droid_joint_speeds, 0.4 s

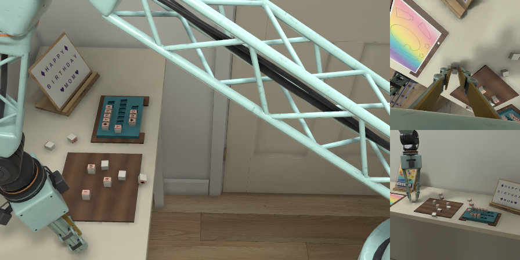R joints 15 56 106 -22 30 153, 679 -243 36, -23 -14 -96, 53 -85 0, 26. Torso joints 244. Base. Camera 406 424 1035, 1 -71 -70, -100 -2 1

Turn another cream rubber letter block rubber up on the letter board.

[0.00, 0.03, -0.01, -0.01, -0.03, 0.01, 0.85, 0.000, 0.000, 0.000, 0.000]
